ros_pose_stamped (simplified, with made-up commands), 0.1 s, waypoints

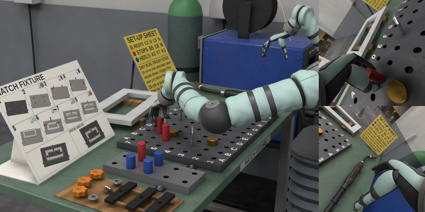R 407 -438 189, 0 0 -100, 100 -8 0, 81, tips 13 -10 103, 18 89 104, 3 90 105. L 620 156 31, 0 0 -100, -92 38 0, 29, tips 13 -18 105, 18 -61 106, 3 -59 104. Base. Camera -166 1516 623, 48 -82 -32, -86 -50 0
right_pose: {position: {x: 0.4073, y: -0.4380, z: 0.1887}, orientation: {x: 0.737, y: 0.676, z: 0.000, w: 0.001}}
right_gripper: {position: 0.0806}
right_thumb: {thumb_x: 0.0126, thumb_y: -0.0104, thumb_z: 0.1033}
right_index: {index_x: 0.0178, index_y: 0.0890, index_z: 0.1043}
right_middle: {middle_x: 0.0034, middle_y: 0.0896, middle_z: 0.1053}
left_pose: {position: {x: 0.6203, y: 0.1560, z: 0.0306}, orientation: {x: 0.556, y: -0.831, z: -0.001, w: 0.001}}
left_gripper: {position: 0.0288}
left_thumb: {thumb_x: 0.0131, thumb_y: -0.0184, thumb_z: 0.1046}
left_index: {index_x: 0.0177, index_y: -0.0608, index_z: 0.1057}
left_middle: {middle_x: 0.0031, middle_y: -0.0589, middle_z: 0.1045}
base: {forward: 0.0000, left: 0.0000, turn_left: 0.000}

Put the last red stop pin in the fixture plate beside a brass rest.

right_pose: {position: {x: 0.4073, y: -0.4383, z: 0.1886}, orientation: {x: 0.736, y: 0.677, z: -0.001, w: 0.000}}
right_thumb: {thumb_x: 0.0126, thumb_y: -0.0103, thumb_z: 0.1033}
left_pose: {position: {x: 0.6198, y: 0.1557, z: 0.0310}, orientation: {x: 0.556, y: -0.831, z: 0.000, w: 0.001}}
left_gripper: {position: 0.0366}
left_thumb: {thumb_x: 0.0131, thumb_y: -0.0137, thumb_z: 0.1046}
left_index: {index_x: 0.0177, index_y: -0.0643, index_z: 0.1057}
left_middle: {middle_x: 0.0031, middle_y: -0.0630, middle_z: 0.1053}
base: {forward: 0.0000, left: 0.0002, turn_left: 0.000}
